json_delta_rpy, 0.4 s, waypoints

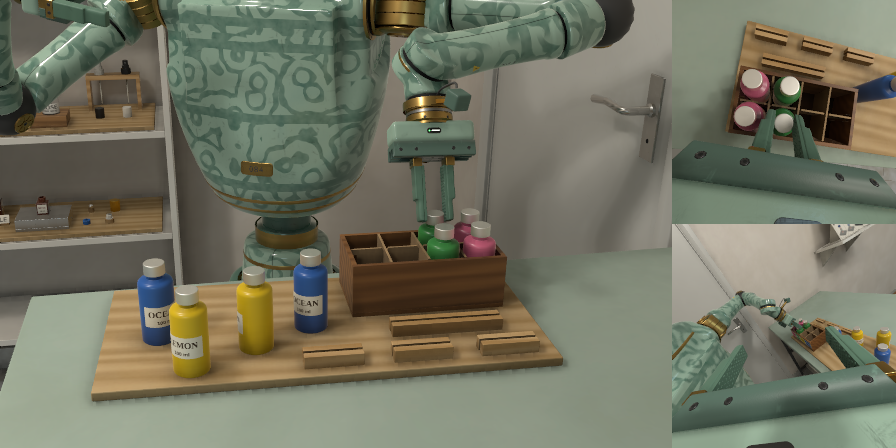R 412 -85 1226, -2 98 -18, 98 -2 -19, 110. L 415 356 970, 45 18 -88, 38 -92 1, 24. Base. Camera 1441 506 1370, -89 -25 -38, -27 96 1

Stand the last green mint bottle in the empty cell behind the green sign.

{"right": {"position": {"x": 0.3, "y": 0.1, "z": -0.2}}, "left": {"position": {"x": 0.0, "y": -0.1, "z": -0.4}, "rotation": {"roll": 0.7, "pitch": 0.1, "yaw": 0.0}, "grip": 0.32}, "base": {"forward": -0.1, "left": 0.0, "turn_left": 0.0}}
